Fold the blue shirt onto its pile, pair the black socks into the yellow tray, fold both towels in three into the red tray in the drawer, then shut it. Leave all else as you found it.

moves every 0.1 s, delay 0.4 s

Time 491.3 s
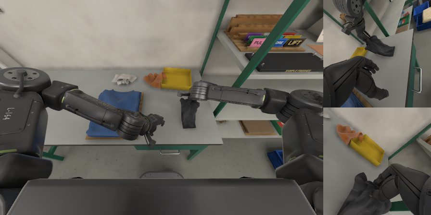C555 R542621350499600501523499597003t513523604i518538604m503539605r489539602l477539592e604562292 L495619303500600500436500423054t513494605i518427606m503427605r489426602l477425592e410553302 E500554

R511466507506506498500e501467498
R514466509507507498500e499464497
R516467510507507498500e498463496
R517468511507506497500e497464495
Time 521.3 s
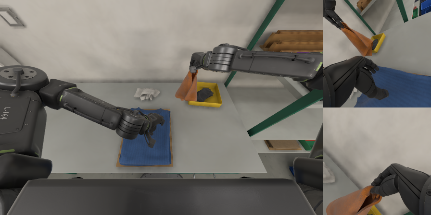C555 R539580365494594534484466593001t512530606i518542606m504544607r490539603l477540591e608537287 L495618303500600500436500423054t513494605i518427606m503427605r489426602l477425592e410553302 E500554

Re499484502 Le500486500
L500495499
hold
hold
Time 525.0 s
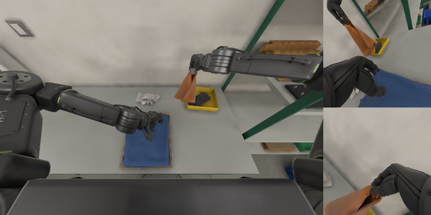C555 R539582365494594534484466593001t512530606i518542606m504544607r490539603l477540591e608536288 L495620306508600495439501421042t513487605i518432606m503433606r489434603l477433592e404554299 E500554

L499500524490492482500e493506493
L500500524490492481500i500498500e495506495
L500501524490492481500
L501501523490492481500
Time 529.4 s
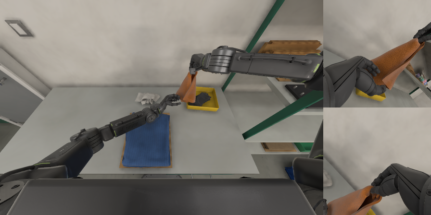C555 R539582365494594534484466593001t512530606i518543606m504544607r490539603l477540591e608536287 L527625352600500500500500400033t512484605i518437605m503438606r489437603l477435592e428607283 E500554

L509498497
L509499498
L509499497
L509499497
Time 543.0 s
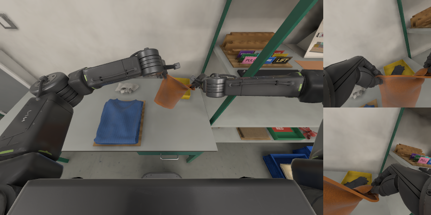C555 R545602359465586537548482586000t512531606i518542606m504544607r490539603l477540591e610542286 L507585357527595518507517402000t512466605i519456606m503460606r490462602l476460591e423559308 E500554

R499501499
hold
hold
L499499499
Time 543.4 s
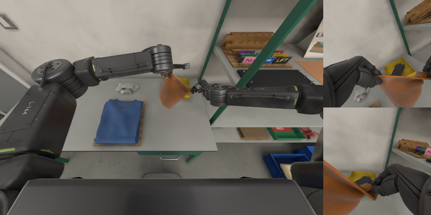C555 R547610359455580539545483588000t512531606i518542606m504544607r490539603l477540591e613549283 L512584358517597518503517402000t512466605i519456606m503460606r490462602l476460591e430552310 E500554

hold
Rt504531485i498485493m500492495r499504500l499504501
Rt502507496i499503499m499507498r498518502l497514503
Rt501485499i500521500m499521499r499525502l498524502
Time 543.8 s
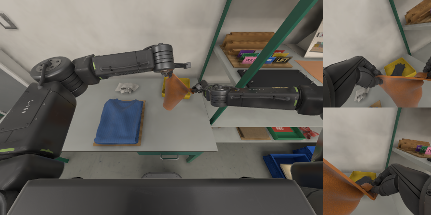C555 R547610359454580539545483588000t512531606i518542606m504544607r490539603l477540591e614549283 L512584358517597518503517402000t512466605i519456606m503460606r490462602l476460591e430551310 E500554

Rt501478499i500524499m500523498r500521500l501526499
Rt500474499i500522498r501512498l503517498
Rt500486499i500511499m500508499r501507498
Rt500496500i500503500m500502500r501505499l501503499
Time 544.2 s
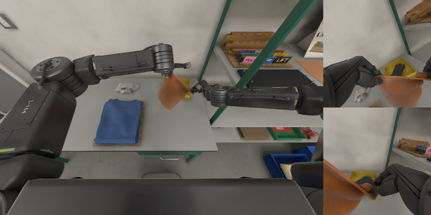C555 R547610359454580539545483588001t511532605i517544606m504546607r489544603l476544593e613549283 L512584358517597518503517402000t512466605i519456606m503460606r490462602l476460591e430551310 E500554

hold
hold
Rt500501500
Rt500501500
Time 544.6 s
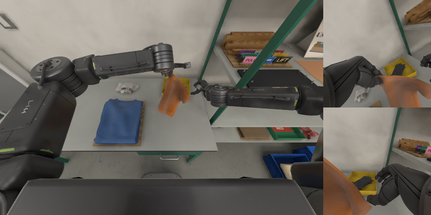C555 R547610359454580539545483588047t513509604i518569605m503568605r489565603l477569592e614549283 L512584358517597518503517402000t512466605i519456606m503460606r490462602l476460591e430551310 E500554

hold
hold
hold
hold
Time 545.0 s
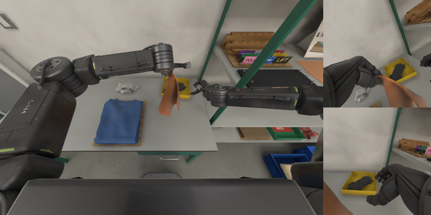C555 R547610359454580539545483588046t513510604i518569605m503568605r490568602l477570592e613549283 L512584358517597518503517402000t512466605i519456606m503460606r490462602l476460591e430551310 E500554

R498499499
hold
hold
hold
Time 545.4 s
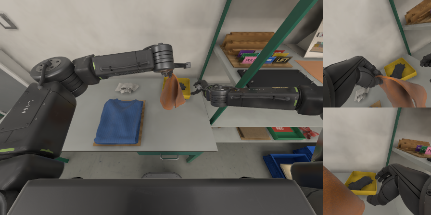C555 R547610359454580539545483588045t513510604i518568605m503568605r490568602l477570592e613549283 L512584358517597518503517402000t512466605i519456606m503460606r490462602l476460591e430551310 E500554

hold
R502497497500498502500
R505496496501497504500
R511493494502494506500
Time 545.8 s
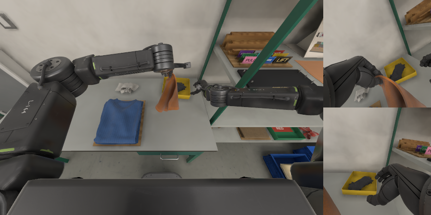C555 R547610360454580539545483588045t513510604i518568605m503568605r490568602l477570592e613549283 L512584358517597518503517402000t512466605i519456606m503460606r490462602l476460591e430551310 E500554

R515492493502492508500
R518491492503491509500
R518490492503491509500
R515492493502492508500
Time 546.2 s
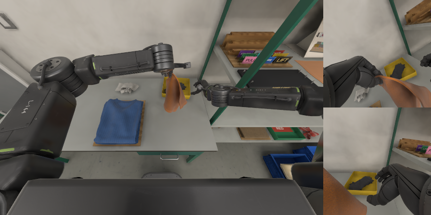C555 R548610359452579539544483588045t513510604i518568605m503568605r490568602l477570592e615549281 L512584358517597518503517402000t512466605i519456606m503460606r490462602l476460591e430551310 E500554

R511493494502493506500
hold
hold
R500498499500499501500
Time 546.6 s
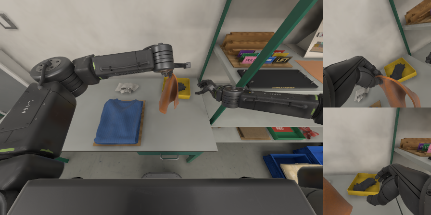C555 R553607357442573536537485592045t513510604i518568605m503568605r490568602l477570592e620550272 L512584358517597518503517402000t512466605i519456606m503460606r490462602l476460591e430551310 E500554

hold
hold
hold
hold
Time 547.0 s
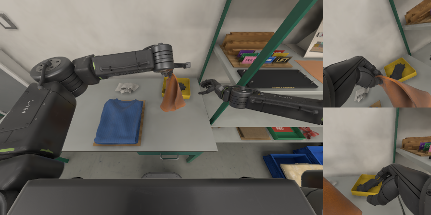C555 R555605356436569533532485594045t513510604i518568605m503568605r490568602l477570592e623551268 L512584359517597518503517402000t512466605i519456606m503460606r490462602l476460591e430551310 E500554

hold
hold
hold
hold
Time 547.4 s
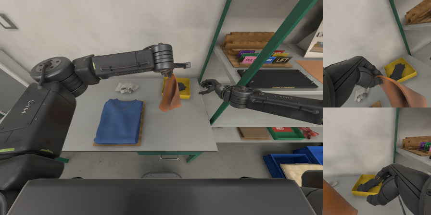C555 R556605356435569533532485594045t513510604i518568605m503568605r490568602l477570592e623551267 L512584358517597518503517402000t512466605i519456606m503460606r490462602l476460591e430551310 E500554

hold
hold
hold
hold
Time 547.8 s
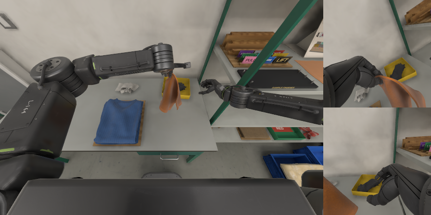C555 R556605356435569533532485594045t513510604i518568605m503568605r490568602l477570592e623551267 L512584358517597518503517402000t512466605i519456606m503460606r490462602l476460591e430551310 E500554

hold
hold
hold
hold
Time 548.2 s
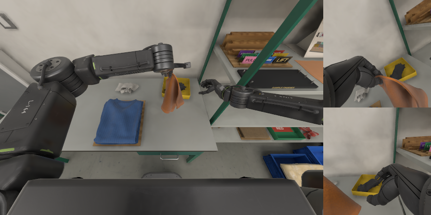C555 R556605356435569533532485594045t513510604i518568605m503568605r490568602l477570592e623551268 L512584358517597518503517402000t512466605i519456606m503460606r490462602l476460591e430551310 E500554

hold
hold
hold
hold
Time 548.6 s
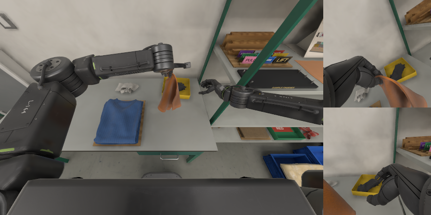C555 R556605356435569533532485594045t513510604i518568605m503568605r490568602l477570592e623551268 L512584358517597518503517402000t512466605i519456606m503460606r490462602l476460591e430551310 E500554

hold
hold
hold
hold
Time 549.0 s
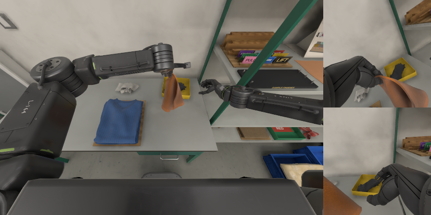C555 R556605356435569533532485594045t513510604i518568605m503568605r490568602l477570592e623551268 L512584358517597518503517402000t512466605i519456606m503460606r490462602l476460591e430551310 E500554

hold
hold
hold
hold
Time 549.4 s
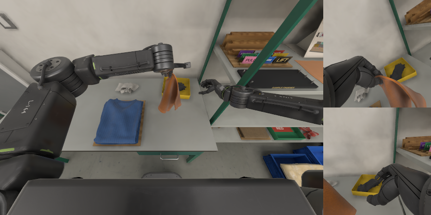C555 R556605356435569533532485594045t513510604i518568605m503568605r490568602l477570592e623551268 L512584358517597518503517402000t512466605i519456606m503460606r490462602l476460591e430551310 E500554

hold
hold
hold
hold
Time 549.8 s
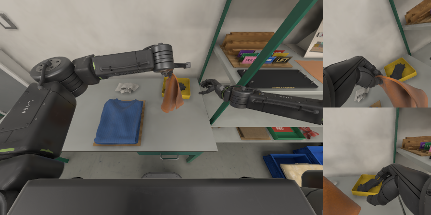C555 R556605356435569533532485594045t513510604i518568605m503568605r490568602l477570592e623551268 L512584358517597518503517402000t512466605i519456606m503460606r490462602l476460591e430551310 E500554

hold
hold
hold
hold
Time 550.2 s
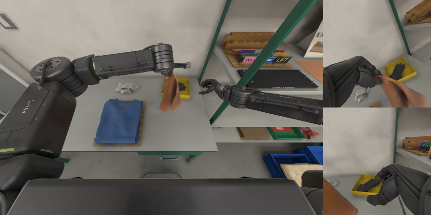C555 R556605356435569533532485594045t513510604i518568605m503568605r490568602l477570592e623551268 L512584358517597518503517402000t512466605i519456606m503460606r490462602l476460591e430551310 E500554

hold
hold
hold
hold
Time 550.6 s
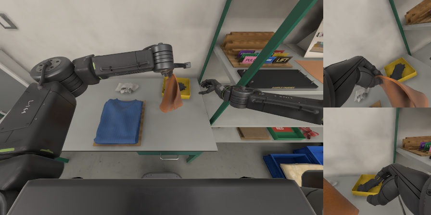C555 R556605356435569533532485594045t513510604i518568605m503568605r490568602l477570592e623551268 L512584358517597518503517402000t512466605i519456606m503460606r490462602l476460591e430551310 E500554

hold
hold
hold
hold
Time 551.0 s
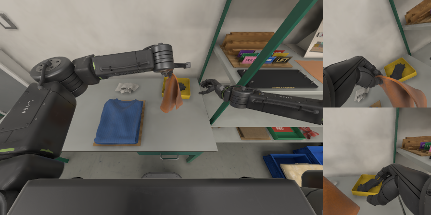C555 R556605356435569533532485594045t513510604i518568605m503568605r490568602l477570592e623551268 L512584358517597518503517402000t512466605i519456606m503460606r490462602l476460591e430551310 E500554

hold
hold
hold
hold
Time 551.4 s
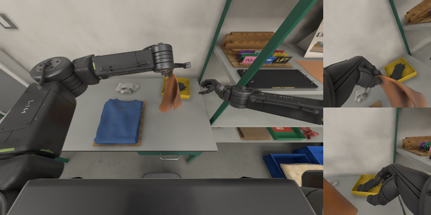C555 R556605356435569533532485594045t513510604i518568605m503568605r490568602l477570592e623551268 L512584358517597518503517402000t512466605i519456606m503460606r490462602l476460591e430551310 E500554

hold
hold
hold
hold
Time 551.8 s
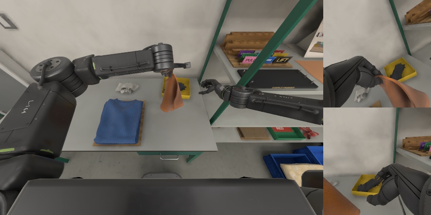C555 R556605356435569533532485594045t513510604i518568605m503568605r490568602l477570592e623551268 L512584358517597518503517402000t512466605i519456606m503460606r490462602l476460591e430551310 E500554

hold
hold
hold
hold
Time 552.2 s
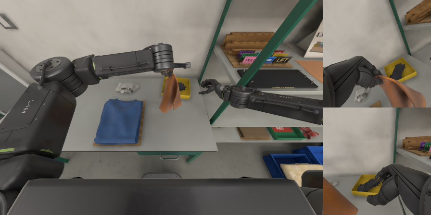C555 R556605356435569533532485594045t513510604i518568605m503568605r490568602l477570592e623551268 L512584358517597518503517402000t512466605i519456606m503460606r490462602l476460591e430551310 E500554

hold
hold
hold
hold
